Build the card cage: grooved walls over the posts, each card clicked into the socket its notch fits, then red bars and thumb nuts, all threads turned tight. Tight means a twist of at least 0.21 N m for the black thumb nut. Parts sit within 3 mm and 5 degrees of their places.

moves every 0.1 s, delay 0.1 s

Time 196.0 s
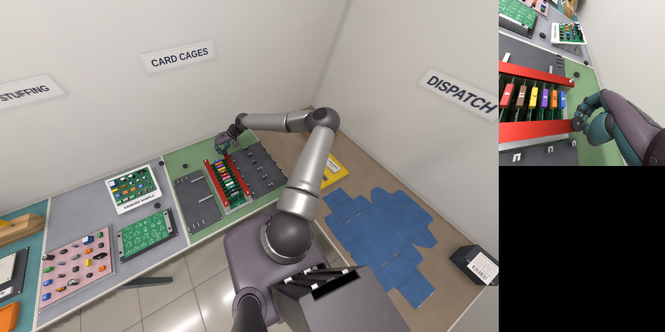C557 R464681392499600500400499507000t502547617i526559625m508556624r490543556l478541551e559592349

R503500495500501499500t514515494i495482493m496482492
R504500495
Rt513514494i497482493m497482491
Rt511505499i499490496m501490494r500499502l500499501
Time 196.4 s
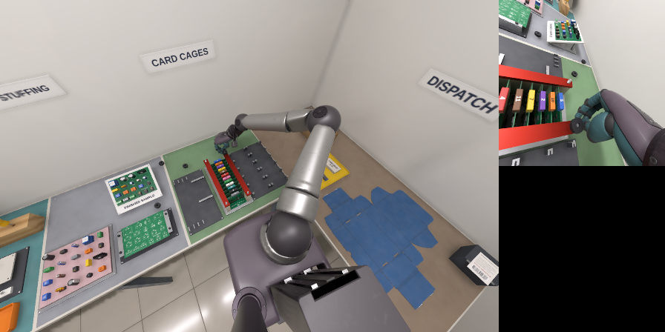C557 R464681392499600500400499510000t502551617i523557625m504555626r490543556l478541551e559590349

Rt507486505i500505499m502505498r500496504l501498506
Rt511471508i501514500m501514500r500498508l501498505
Rt511467508i501515500m501514500r500499507
Rt513462508i500512500m501512500l500500502
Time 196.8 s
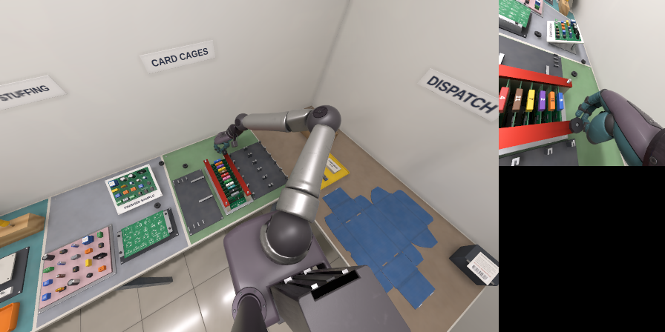C557 R464680392499600501400499510001t504548617i524566625m506564625r490540562l479539556e559590349

Rt515461507i499505500r500500502l500500502
Rt517464505r500500502
Rt518472502r500500501l500500502
Rt502502500
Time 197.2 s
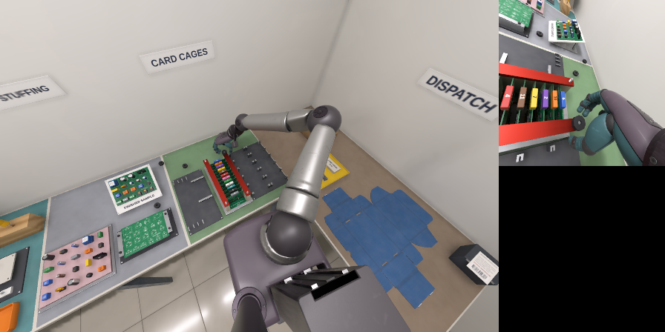C557 R465681392500600500400500509050t519508624i524574625m507573625r490540566l478539558e558590349

Rt495514500
Rt493516500l501500501
Rt496509500
hold
